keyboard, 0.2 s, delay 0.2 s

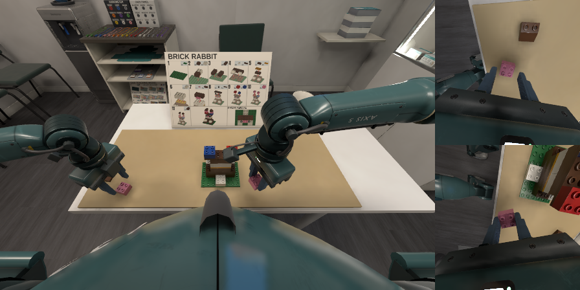R 106 372 201, 0 100 0, -43 -1 90, 31. L -300 428 222, 0 100 0, 28 0 96, 46. Base. Head 0 49. Camera 1215, 0 75 66, 100 0 0

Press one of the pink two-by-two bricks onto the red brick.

R> a21 r26 w24 e7 x29
